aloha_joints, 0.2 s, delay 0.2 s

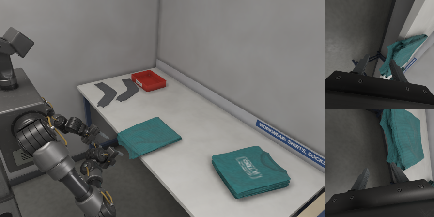R joints 21 30 -75 121 30 -68 -46, 452 -83 17, 68 27 -68, 71 0 70, 63. L joints 23 33 -75 121 23 -67 -37, 453 92 18, 67 -28 -68, 71 0 70, 59. Torso joints 786. Base. Camera -29 -1069 1046, 52 66 -53, 80 -59 6
[0.409, 0.569, -1.315, 2.116, 0.404, -1.171, -0.651, 0.53, 0.374, 0.519, -1.305, 2.107, 0.532, -1.189, -0.799, 0.57, 0.786, 0.000, 0.000, 0.000]

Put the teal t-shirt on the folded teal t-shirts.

[0.384, 0.579, -1.433, 2.012, 0.717, -0.821, -0.901, 0.63, 0.337, 0.543, -1.376, 2.008, 0.719, -0.821, -0.956, 0.63, 0.786, 0.000, 0.000, 0.000]
